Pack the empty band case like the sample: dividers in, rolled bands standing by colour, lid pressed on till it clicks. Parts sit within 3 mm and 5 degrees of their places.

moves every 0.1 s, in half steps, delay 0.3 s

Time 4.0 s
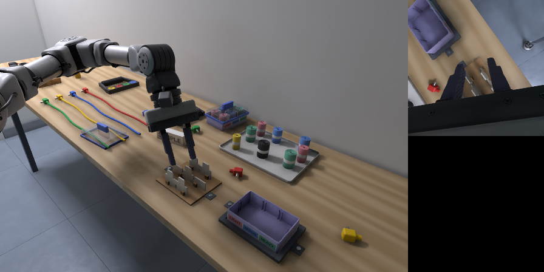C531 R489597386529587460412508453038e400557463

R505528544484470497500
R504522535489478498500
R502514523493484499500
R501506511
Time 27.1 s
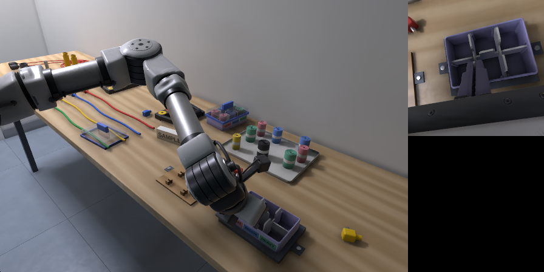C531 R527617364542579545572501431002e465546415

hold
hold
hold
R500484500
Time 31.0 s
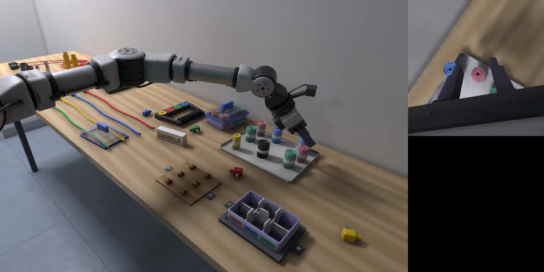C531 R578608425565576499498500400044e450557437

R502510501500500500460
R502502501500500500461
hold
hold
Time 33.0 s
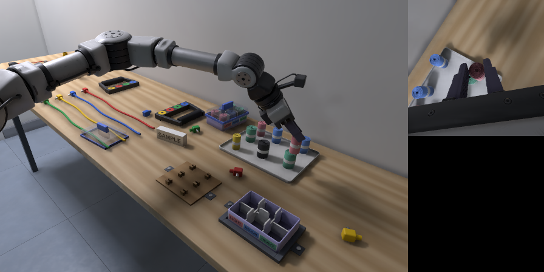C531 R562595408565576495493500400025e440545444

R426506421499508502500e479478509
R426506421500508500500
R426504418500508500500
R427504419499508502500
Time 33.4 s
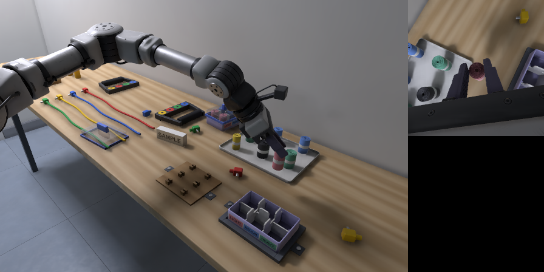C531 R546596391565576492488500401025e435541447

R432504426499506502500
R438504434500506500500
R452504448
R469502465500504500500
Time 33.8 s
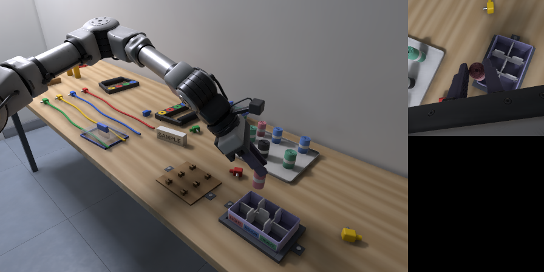C531 R531597374564576489483500401025e434539447

R486502483
R495500493
Re501490496
hold
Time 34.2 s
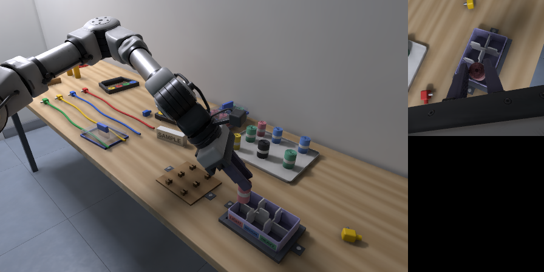C531 R524597366564575487480500402025e435538447

hold
R503518500
R504538501
R504554501
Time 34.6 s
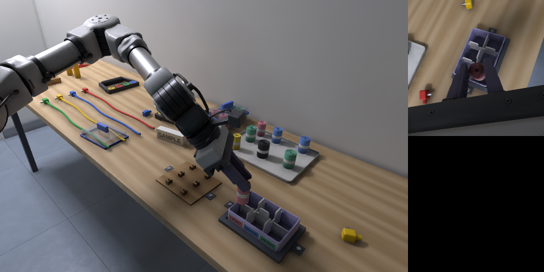C531 R524597366564576487480500402025e435537446

R503558500
R500552500
R500536500
R500518500
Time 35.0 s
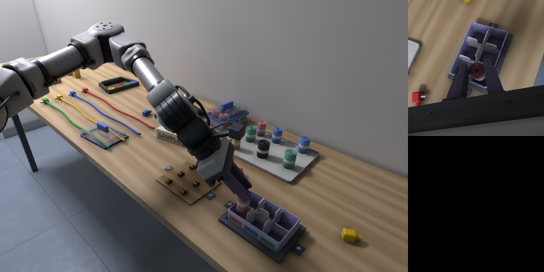C531 R525607366564576487480500402025e437544446

hold
hold
R498500499500500503510
R498500499500500503505
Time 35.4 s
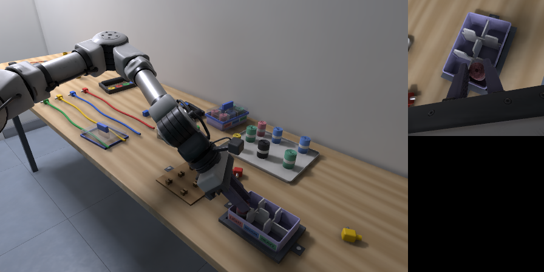C531 R525612366564575487480500402025e438547447

R500500500500500500500
hold
hold
hold
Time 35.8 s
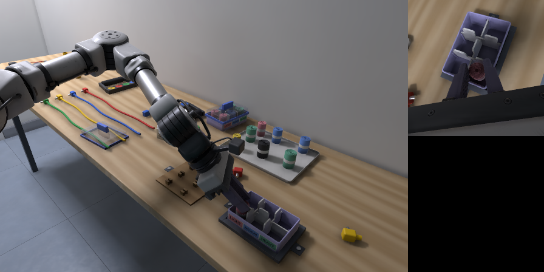C531 R525612366564576487480500402029e438547446

hold
hold
R500482500
R502464504500500500513e493470499
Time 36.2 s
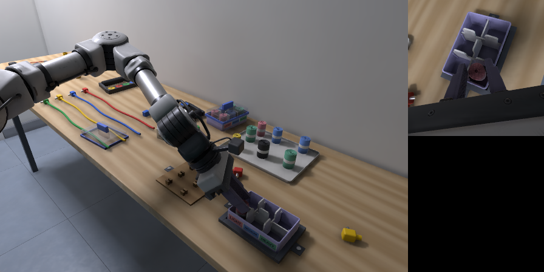C531 R525612366564576487480500402030e438547446

R506448521500498500500
R515444544500494500500
R523464575500492500500
R530490597500490500500
R534506608500488500500e461504524
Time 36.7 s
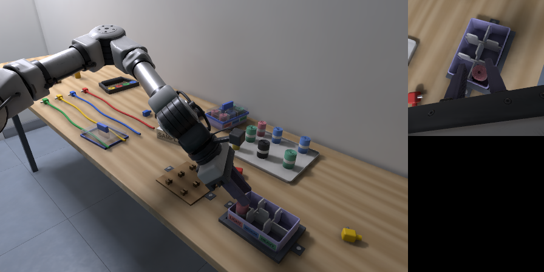C531 R526602371564576488482500402038e434541447

R534508608500488500500e465502520
R534506608501490498500e466502518
R534504608501490498500
R534504608500488500500
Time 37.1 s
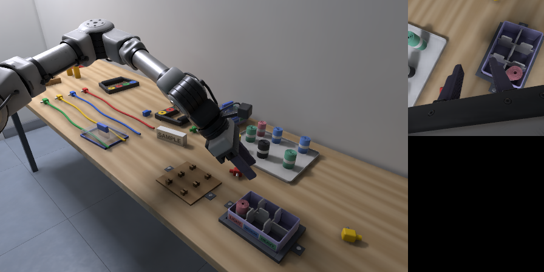C531 R532601389565576493489500401043e426540452

R534506608500488500500
R534506608500488500500
R534506608501488498500
R532506607501488498500
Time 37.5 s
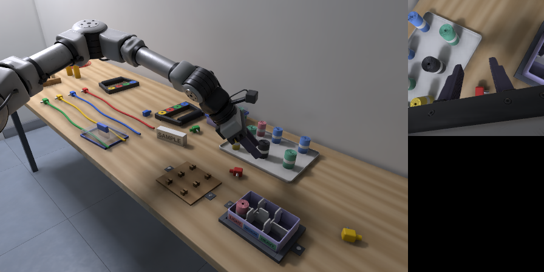C531 R538603411565576498496500400043e421543455

R532504607501490498500
R534504608501490498500
R534504608498488499500
R531504603500488500500
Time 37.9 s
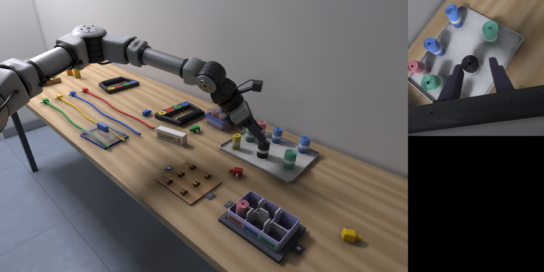C531 R546604437565576504505500400043e421546456

R528504593501490498500
R522502569501492498500
R514502549
R506500524
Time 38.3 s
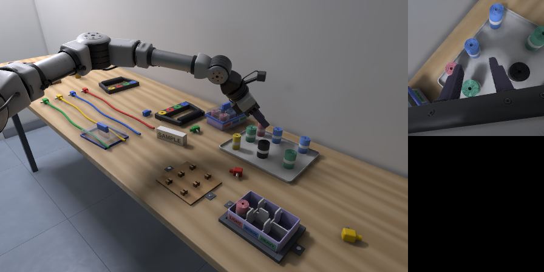C531 R551605456565576508512500401043e424551455

R502500507
hold
hold
R500512500
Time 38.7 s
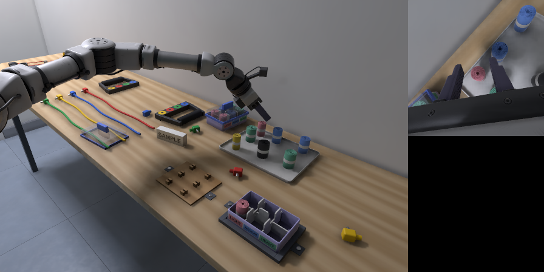C531 R554606464565576509515500401043e426553454

R499526502500498500500
R499534502
R498530499500500500460
R498518499500500500460
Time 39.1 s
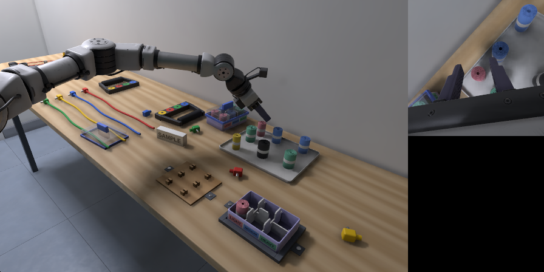C531 R554609464565575510516500401043e426554454

R500508500500500500460
R499502502500500500460
hold
hold
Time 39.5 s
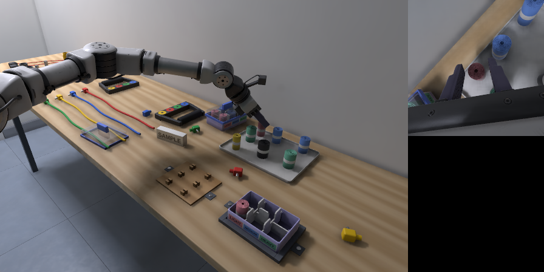C531 R554612464565575510515500401027e426556454

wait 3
R500484500
R500464500
R501434498e497458497
R499420492e497454497
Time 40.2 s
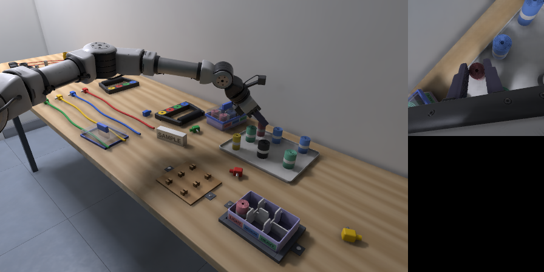C531 R553612464565576510515500401025e426556454

R491430461500504500500e489456501
R483456428500508500500
R477482404500512500500
R474496396500512500500
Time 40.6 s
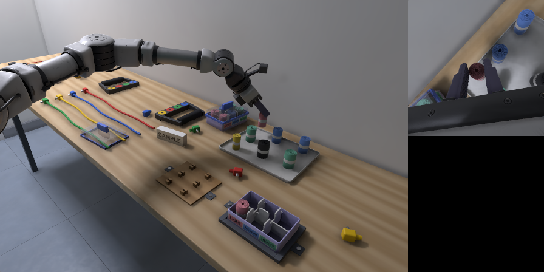C531 R553597461565575509514500401025e425547454

R473504393500512500500
R473506393499512502500
R473506393499512502500
R473504393500512500500
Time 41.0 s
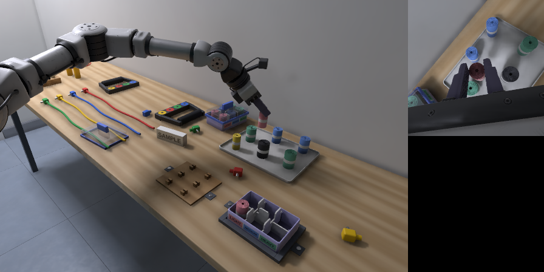C531 R549595443566575505508500400025e421542455

R473504393500512500500
R473504393499512502500
R475504391499512502500e519486487
R475504391500512500500e523486485
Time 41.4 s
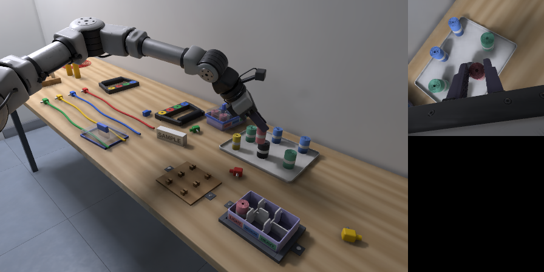C531 R543596421566575500499500400025e422539454

R473504393500512500500e527490484
R474504396499512502500e530496484
R475504400499512502500e533498481
R478504410500510500500e534500479
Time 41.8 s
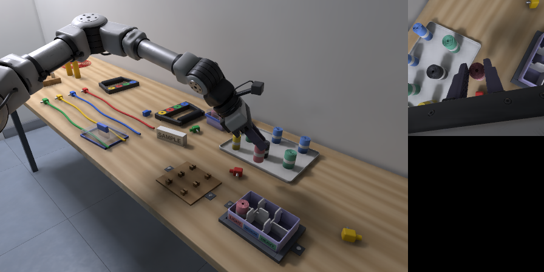C531 R538597398566575494491500400025e426537451

R482502429500508500500e524496484
R488500453500506500500
R495500478
R498502493
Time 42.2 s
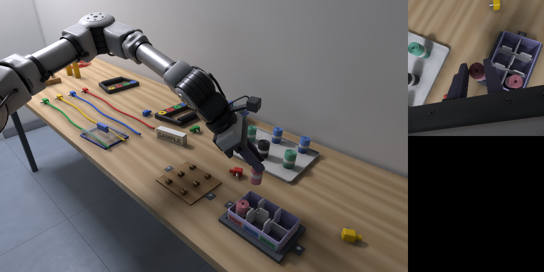C531 R533597378565575489483500401025e433536447

hold
hold
hold
hold
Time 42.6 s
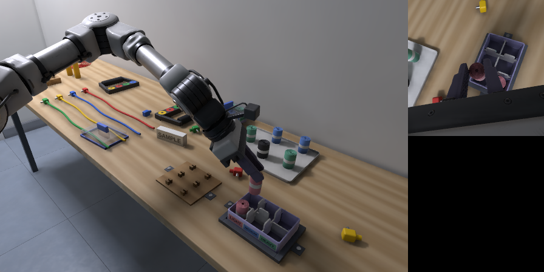C531 R532597374565575488482500402025e434536446

R500516500
R501536498
R500554497
R500558500
R499550502
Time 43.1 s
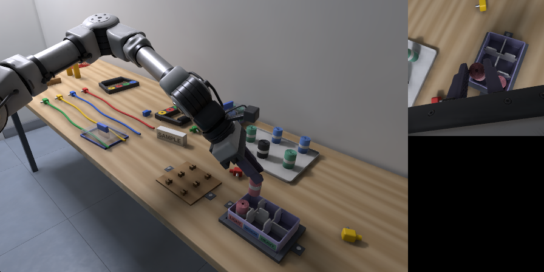C531 R532602374565575488481500402025e435538446

R500534500
R498518499
hold
hold
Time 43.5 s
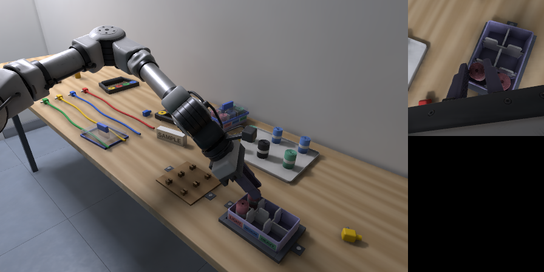C531 R532611374565575488482500402025e436545447

hold
hold
R500500500500500500510
R500500500500500500505
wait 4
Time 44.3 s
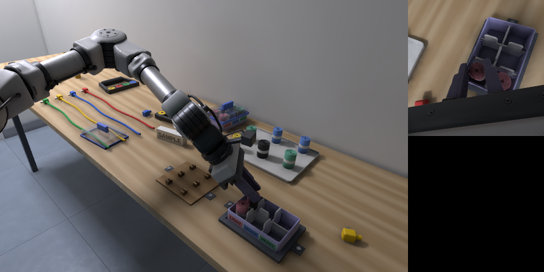C531 R532612374565575488482500402025e437546447

hold
hold
R502482501
R505462504500500500516e494468498
R517446520500494500500
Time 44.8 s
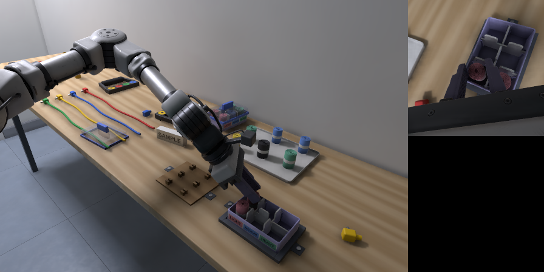C531 R532612374565575488482500402030e437546447

R531446540500490500500
R552468566500484500500
R566492583500480500500
R573506589500478500500e514510493
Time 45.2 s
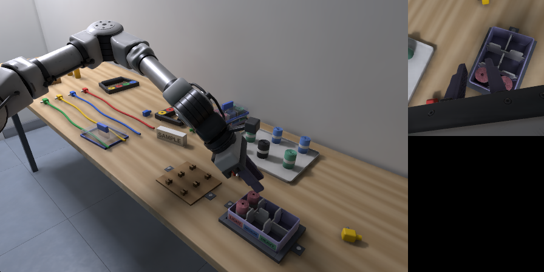C531 R535602378565575490485500401030e435539446

R574508592500478500500e519512490
R574506592500478497500e519514490
R572508591500478497500
R572508591501476498500
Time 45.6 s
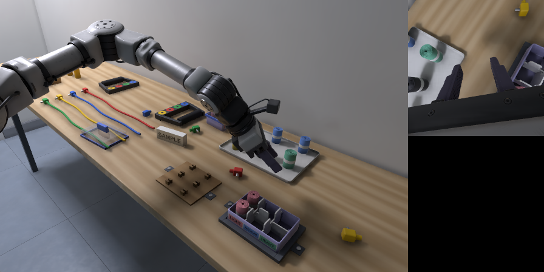C531 R550602396565576500500500400046e437541445

R572506591500476500500
R572506591500478500500
R572506591501478498500
R570508587501478498500
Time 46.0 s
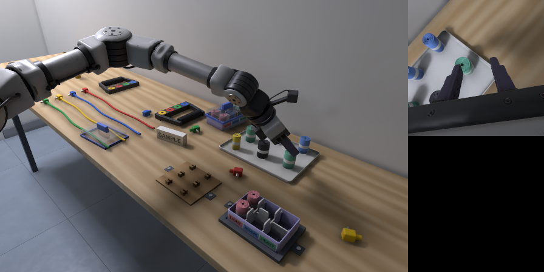C531 R564604415565576510516500401046e443545442

R563506580501480498500
R549504560501484498500
R533502541501490498500
R517502520
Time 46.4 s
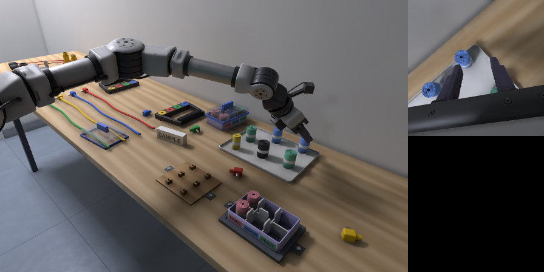C531 R578605433562576520531500405046e453551434

R505500507500498500500
R501498498
hold
R500502500
